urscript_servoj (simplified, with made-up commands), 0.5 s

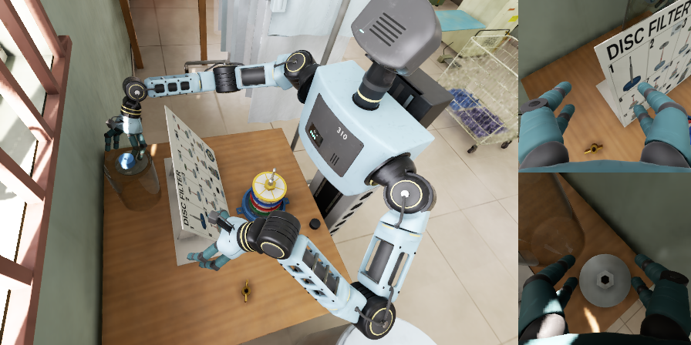R joints 47 44 -32 62 -105 69 -133, 639 -359 76, 43 36 -83, 64 -77 0, 80, tips 19 -47 131, 19 49 131, -19 48 131, -19 -49 131. L joints 39 37 -29 123 -122 87 -82, 502 99 220, 46 -47 -75, -71 -71 0, 90, tips 19 53 131, 19 -53 131, -19 -53 131, -19 52 132. Torso joints 685. Base. Camera 572 326 848, -35 -46 -81, -89 44 13
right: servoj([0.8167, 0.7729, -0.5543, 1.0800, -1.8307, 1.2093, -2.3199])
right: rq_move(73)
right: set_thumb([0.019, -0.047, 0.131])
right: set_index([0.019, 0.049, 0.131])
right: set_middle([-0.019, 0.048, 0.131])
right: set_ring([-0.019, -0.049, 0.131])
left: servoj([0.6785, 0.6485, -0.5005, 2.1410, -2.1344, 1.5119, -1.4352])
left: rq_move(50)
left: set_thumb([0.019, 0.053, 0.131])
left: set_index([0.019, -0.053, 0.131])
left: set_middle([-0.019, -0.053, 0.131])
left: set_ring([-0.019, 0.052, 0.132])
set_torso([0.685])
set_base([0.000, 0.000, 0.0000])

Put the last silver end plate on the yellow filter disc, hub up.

right: servoj([0.7796, 0.7206, -0.5715, 0.9753, -1.8251, 1.1184, -2.4069])
right: rq_move(164)
right: set_thumb([0.019, -0.025, 0.131])
right: set_index([0.019, 0.027, 0.131])
right: set_middle([-0.019, 0.026, 0.131])
right: set_ring([-0.019, -0.030, 0.131])
left: set_ring([-0.019, 0.053, 0.132])
set_base([0.000, 0.000, -0.0001])
